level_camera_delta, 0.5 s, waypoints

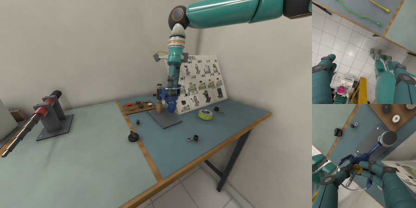R 62 127 395, -7 98 -18, 27 19 94, 15, tips 0 -34 150, 12 -3 139, -12 0 140. L -369 -65 -211, 0 100 1, 62 0 78, 126, tips 0 75 145, 12 -74 147, -12 -74 147. Base. Head -46 26. Camera 272, 0 43 90, 100 0 0

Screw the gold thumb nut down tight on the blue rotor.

R502501500500500500533t500463492i500501501m500491495 L500500500 B500500500
